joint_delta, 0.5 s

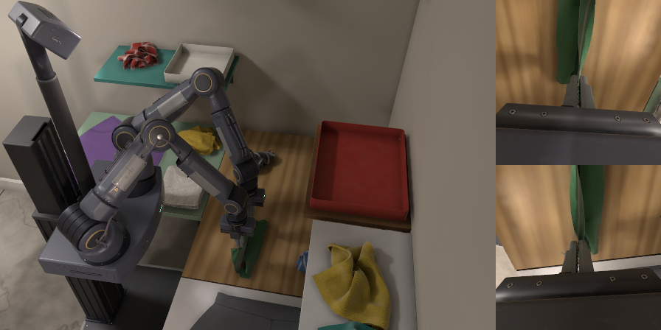R joints -57 75 -50 93 -133 -43 87, 473 -2 854, 4 0 -100, 100 -6 4, 2. L joints 3 52 14 99 -52 41 -45, 487 128 857, 4 0 -100, -100 6 -4, 2. Torso joints 568. Base. Camera 681 -927 2154, -13 70 -70, 99 16 -2

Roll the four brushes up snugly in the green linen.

R554535485394484435516502 L512554521387535566431502 B500500500
